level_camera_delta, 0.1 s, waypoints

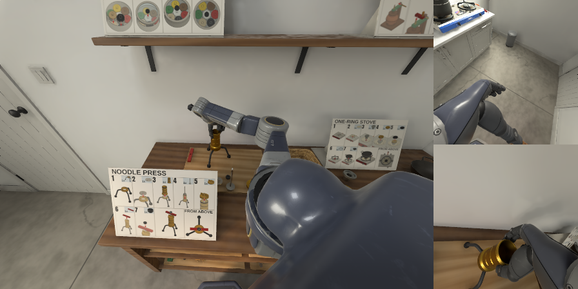R -7 484 668, -1 100 0, 61 1 79, 47, tips 13 15 124, 24 77 125, 6 77 125, -10 42 57, -22 42 51. L -557 256 -189, -19 70 69, 70 -40 59, 96, tips 15 12 123, 21 -106 124, 4 -106 125, -13 -107 122, -28 -104 102. Base. Head -47 40. Camera 689, 0 64 76, 100 0 0

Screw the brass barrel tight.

R499500501499526500486t506530492i499485498m500487497r501499501l501499500 L500500501 B500500501 E500500
